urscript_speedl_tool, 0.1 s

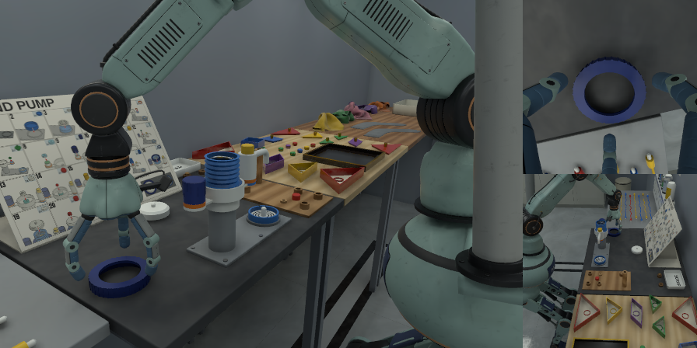R -224 334 539, 0 100 0, 18 0 -98, 105, tips 0 -61 147, 53 30 147, -53 30 147. Base. Camera 376, 1 31 95, 100 -4 0

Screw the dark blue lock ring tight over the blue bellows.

speedl(in_tool([0.001, 0.001, 0.069, 0.00, 0.00, 0.00]), a=5)
rq_move(65)
set_thumb([0.000, 0.000, 0.000])
set_index([0.000, 0.000, 0.000])
set_middle([0.000, 0.000, 0.000])
set_base([0.000, 0.000, 0.00])
